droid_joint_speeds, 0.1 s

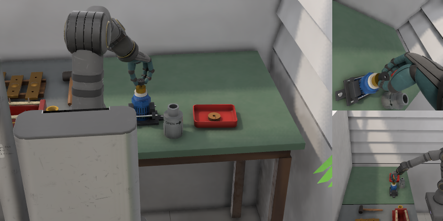R joints 39 4 30 117 -43 40 74, 460 -133 138, 0 2 -100, 58 -82 -2, 17, tips 13 25 104, 20 54 105, 6 55 105. Torso joints 475. Base. Camera -970 -88 935, 84 -7 -53, -9 -100 -1

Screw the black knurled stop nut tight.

[-0.38, 0.85, -0.04, -1.02, 0.12, 1.69, 1.69, 0.97, 0.000, 0.000, 0.000, 0.000, 0.000, 0.000, 0.000, 0.000, 0.000, 0.000, 0.000, 0.000, 0.00]
